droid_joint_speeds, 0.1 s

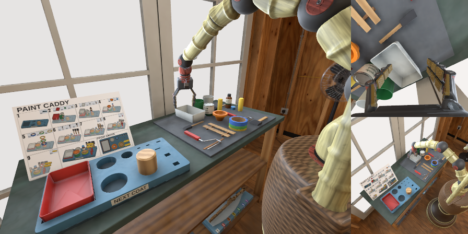R joints -17 39 21 66 -7 44 31, 774 205 964, 20 -2 -98, 18 98 1, 104. Torso joints 265. Base. Camera -153 516 1278, 89 -24 -38, -27 -96 -4

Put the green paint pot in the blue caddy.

[0.27, 0.28, -0.15, -0.35, 0.00, 0.16, -0.11, 0.21, 0.000, 0.000, 0.000, 0.00]
